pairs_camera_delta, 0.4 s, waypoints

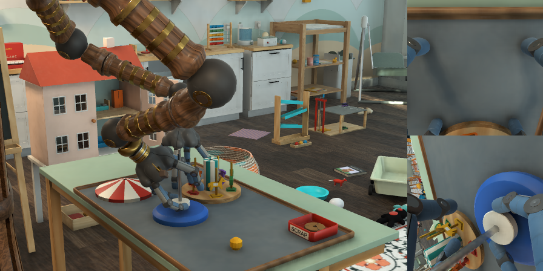R -49 165 1695, 67 61 43, -72 37 59, 80, tips 0 -50 178, 50 -2 178, -2 49 178, -48 0 178. L -77 135 2016, 0 96 27, 18 -27 95, 180, tips 0 100 179, 100 0 179, 0 -100 179, -100 0 179. Camera 679, -1 -97 -26

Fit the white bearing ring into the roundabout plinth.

R: position x=+2 y=+8 z=+2 rotation rx=+0.0 ry=-0.2 rz=+0.4 grip=+5 thumb thumb_x=+0 thumb_y=-4 thumb_z=+1 index index_x=+4 index_y=+2 index_z=+1 middle middle_x=+2 middle_y=+4 middle_z=+1 ring ring_x=-5 ring_y=+0 ring_z=+1 | L: position x=+0 y=+0 z=-1 rotation rx=+0.2 ry=-0.1 rz=+0.3 grip=-1 thumb thumb_x=+0 thumb_y=+0 thumb_z=+0 index index_x=+0 index_y=+0 index_z=+0 middle middle_x=+0 middle_y=+0 middle_z=+0 ring ring_x=+2 ring_y=+0 ring_z=+0
